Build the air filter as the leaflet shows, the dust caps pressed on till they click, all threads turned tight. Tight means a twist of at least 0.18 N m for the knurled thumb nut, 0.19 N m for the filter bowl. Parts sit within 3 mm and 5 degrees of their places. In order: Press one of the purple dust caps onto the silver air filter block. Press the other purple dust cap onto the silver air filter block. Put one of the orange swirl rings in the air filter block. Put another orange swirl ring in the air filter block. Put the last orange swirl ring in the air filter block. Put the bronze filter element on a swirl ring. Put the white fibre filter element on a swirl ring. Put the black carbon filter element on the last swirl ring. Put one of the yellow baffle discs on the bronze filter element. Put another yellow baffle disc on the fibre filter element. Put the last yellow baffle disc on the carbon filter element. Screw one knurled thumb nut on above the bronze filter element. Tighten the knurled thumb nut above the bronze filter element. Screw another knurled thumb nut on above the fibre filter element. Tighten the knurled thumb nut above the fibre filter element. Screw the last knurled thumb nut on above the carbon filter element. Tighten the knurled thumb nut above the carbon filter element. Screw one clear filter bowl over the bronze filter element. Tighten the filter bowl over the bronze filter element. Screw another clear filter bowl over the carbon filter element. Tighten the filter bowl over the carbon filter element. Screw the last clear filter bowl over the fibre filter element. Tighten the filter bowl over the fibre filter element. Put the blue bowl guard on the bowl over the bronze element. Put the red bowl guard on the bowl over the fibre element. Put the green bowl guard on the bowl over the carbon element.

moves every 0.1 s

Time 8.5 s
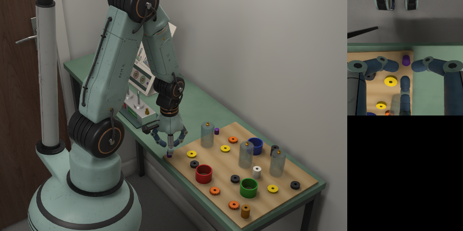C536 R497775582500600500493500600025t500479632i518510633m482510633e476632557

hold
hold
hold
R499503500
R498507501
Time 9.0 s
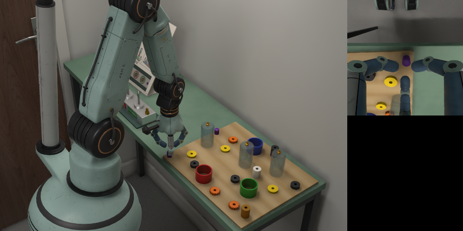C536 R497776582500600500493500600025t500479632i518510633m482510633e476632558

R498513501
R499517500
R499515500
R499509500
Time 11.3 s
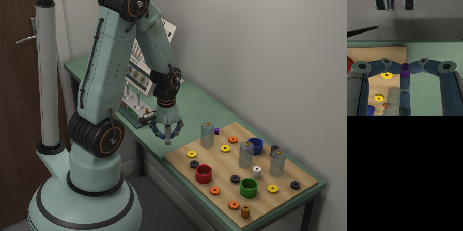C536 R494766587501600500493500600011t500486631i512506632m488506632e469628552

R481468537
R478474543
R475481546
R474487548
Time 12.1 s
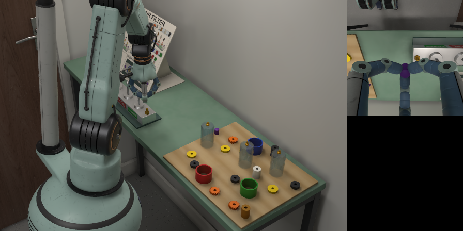C536 R474751625500600499493501600011t500486631i512506632m488506632e463630562

R473501551
R473501550
R473501549
R473501550
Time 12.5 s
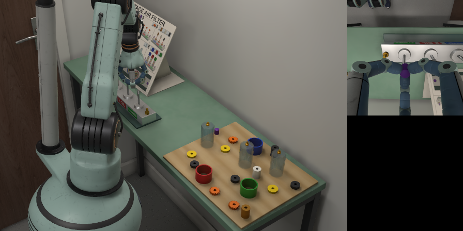C536 R462751647501600499493501600011t500486631i512506632m488506632e460636577

R473501550
R474501549
R474502549
R474502550
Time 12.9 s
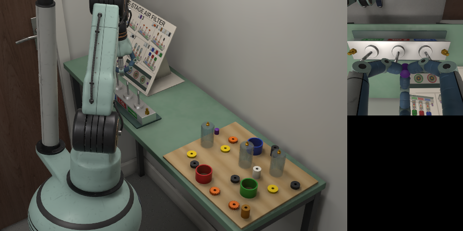C536 R450751668501600499493501600011t500486631i512506632m488506632e454647593

R475506547
R476511545
R481520535
R488526522
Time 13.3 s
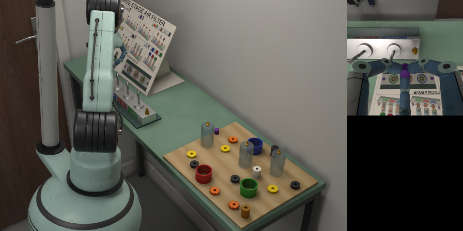C536 R440756687501600499493501600011t500486631i512506632m488506632e449661607

R495524510
R499517503
R500509500
hold
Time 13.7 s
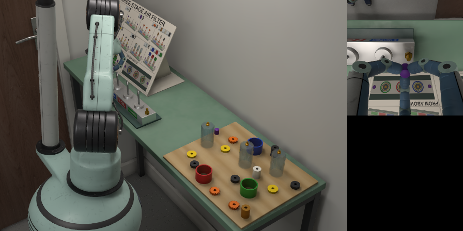C536 R439763689500600500493500600011t500486631i512506632m488506632e448667610

hold
hold
R498503501
R496507502
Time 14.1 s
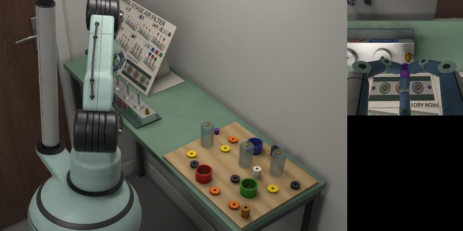C536 R438764689500600500493500600011t500486631i512506632m488506632e447667610

R496511503
R497513502
R498511501
R500508500
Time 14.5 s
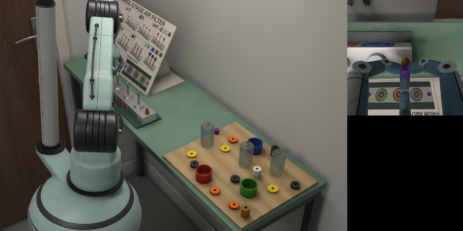C536 R437769690500600500493500600011t500486631i512506632m488506632e447670612

R500504500
hold
hold
hold
R500502500
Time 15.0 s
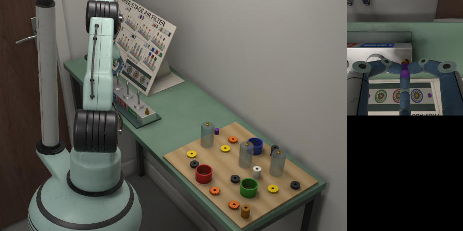C536 R437770690500600500493500600011t500486631i512506632m488506632e447670612

R500505500
R500507500
R500508500i481488482m519489484
R500508500
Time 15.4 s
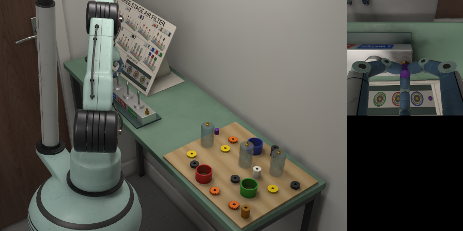C536 R437772690500600500493500600011t500486631i512506632m488506632e447671613

R501509500
hold
R500508499
R500506499
R500504499
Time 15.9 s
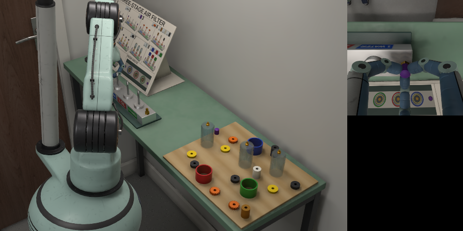C536 R437772690500600501493500600011t500486631i512506632m488506631e447671613

R500502499
R500500499
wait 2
Rt500507496i489493492m510494493
R500500499t500499500i499500500m501500500
Rt500498500i502501500m498501500
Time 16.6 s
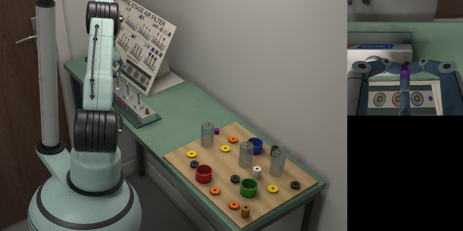C536 R437772690500600500493500600012t500485631i513507632m488506632e447671613

Rt500496500i504502500m496502500
R500500500t500496500m496502500
Ri503501500
Ri502502500m498502500
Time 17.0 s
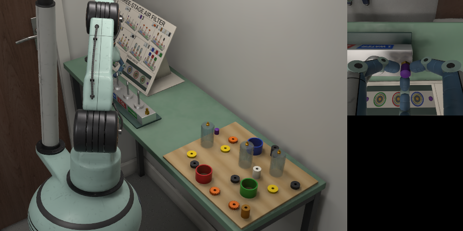C536 R437772690500600500493500600021t500481631i517509632m484509632e447671613

Rt500499501m498501500
Rt500499501m499501500
R500499500t500499501
R500495500
R500489500
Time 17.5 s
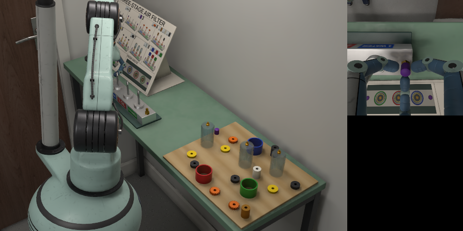C536 R437771690500600500493500600024t500480632i517510632m483510632e447671613

R501480500
R502469499
R508465493
R518466486
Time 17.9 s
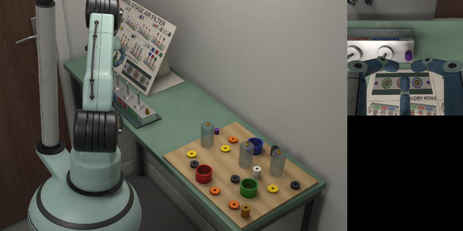C536 R440758688500600500493500600024t500480633i517510632m483510632e448664609

R529475479
R537482472
R541490469
R543494467
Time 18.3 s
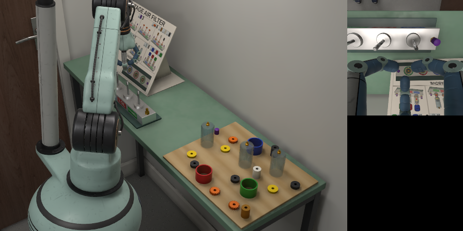C536 R454751678500600501493499600024t500480633i517510632m483510632e456652599

R543498467
R543499467
R543500468
R543500467
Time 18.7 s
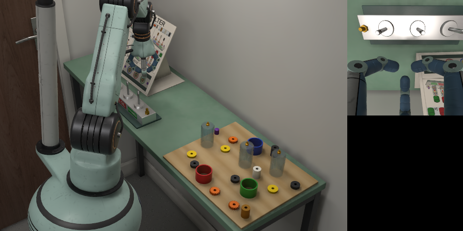C536 R475751662500600501493499600024t500480633i517510632m483510632e464645588

R543500467
R544499467
R543500467
R543500468
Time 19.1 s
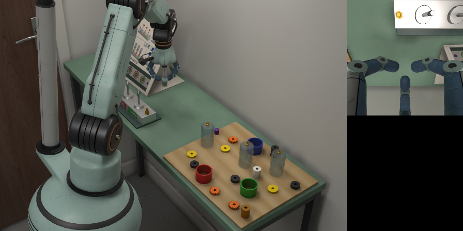C536 R494751647500600500493500600024t500480633i517510632m483510632e471640579

R543501468
R543502467
R542503468
R542506469
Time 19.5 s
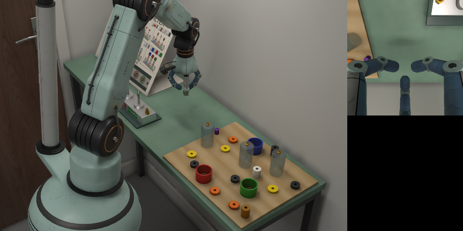C536 R513752633500600500493500600024t500480633i517510632m483510632e477638573

R542510469500500500500
R542513469
R539518470
R537524472
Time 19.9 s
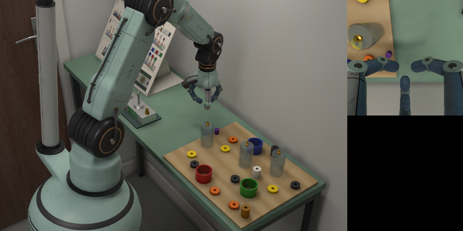C536 R531759620500600501492499600024t500480633i517510632m483510632e485640569

R531530477
R522535484
R513533490
R505524496
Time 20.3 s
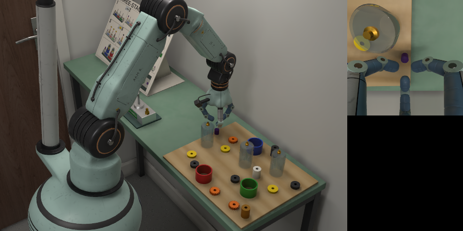C536 R539773613500600500493500600024t500480633i517510632m483510632e494647572

R501514498
R500505500
R500501500
hold
hold
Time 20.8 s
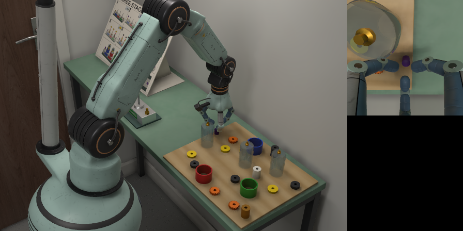C536 R540775613500600500492500600024t500480633i517510632m483510632e496649573

R499503501
R499507501
R499513501
R500516500
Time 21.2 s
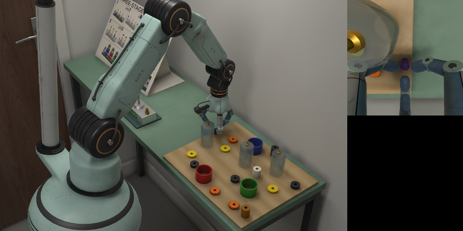C536 R539779614500600500492500600024t500480633i517510632m483510632e497650574

R500514500
R500510500
hold
hold
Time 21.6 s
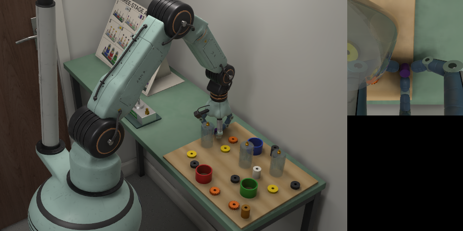C536 R539782614500600500493500600024t500480633i517510632m483510632e499653576

hold
Rt500505500i496498500m504498500
hold
Rt500505500
Rt500504500i496498500m504498500
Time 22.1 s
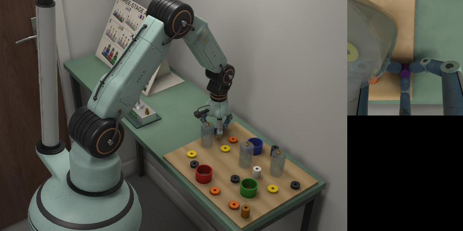C536 R539782614500600500493500600016t500484633i514508632m486508632e499653576

Rt500504500i496498500
Rt500501498i497498498m503498498
Rt500507494i489493491m511494491
Rt500513490i482489484m518490484
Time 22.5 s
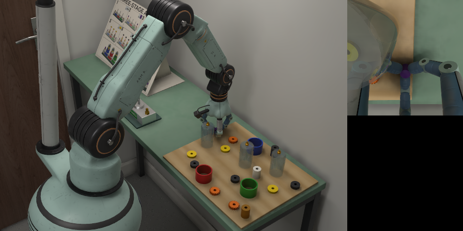C536 R539782614500600500493500600012t500486631i512507631m488507631e499653576

R500497500t500515489i481489483m519489483
R500492500t500514490m518489484
R500481500
R499469500
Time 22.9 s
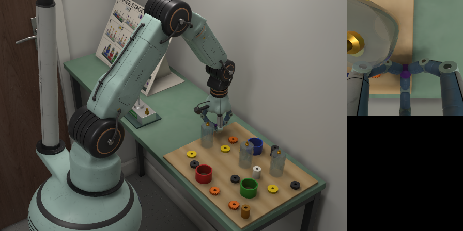C536 R539776614501600500493500600011t500487631i512507631m488507631e497650574

R495461502
R487458504
R477462507
R466470511
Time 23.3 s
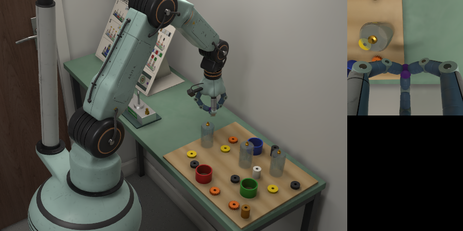C536 R532760616501600501493500600011t500487631i512507631m488507631e488641568

R459480514
R454488515
R453495515
R453498515
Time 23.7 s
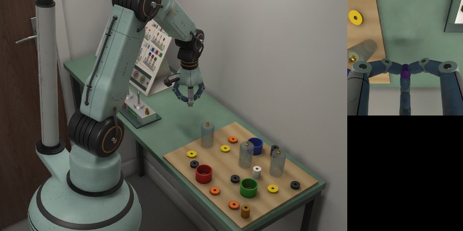C536 R512755622501600500493500600011t500487631i512507631m488507631e477636567

R452500515
R451501515
R452503515
R452505515
